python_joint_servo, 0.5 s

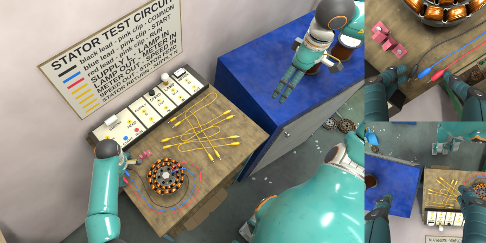R joints 34 140 28 99 -34 107 127, 331 -289 347, 0 0 -100, 0 100 0, 126, tips 0 -75 146, 12 74 147, -12 74 147. L joints 122 58 -99 75 -72 77 172, 616 210 19, 1 0 -100, -68 74 -1, 72, tips 0 45 145, 12 -44 147, -12 -45 147. Torso joints 386. Base. Camera 253 241 942, 34 -32 -88, -73 -68 -3
right.servo_j([0.594, 2.445, 0.485, 1.723, -0.590, 1.866, 2.221])
right.gripper.move(0.126)
right.move_thumb(0.000, -0.075, 0.146)
right.move_index(0.012, 0.074, 0.147)
right.move_middle(-0.012, 0.074, 0.147)
left.servo_j([2.135, 1.014, -1.727, 1.309, -1.256, 1.342, 3.000])
left.gripper.move(0.072)
left.move_thumb(0.000, 0.045, 0.145)
left.move_index(0.012, -0.044, 0.147)
left.move_middle(-0.012, -0.045, 0.147)
torso.move(0.386)
base.move(0.000, 0.000, 0.000)

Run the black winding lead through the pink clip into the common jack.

left.servo_j([2.172, 0.965, -1.733, 1.230, -1.222, 1.378, 2.984])
left.move_middle(-0.012, -0.044, 0.147)
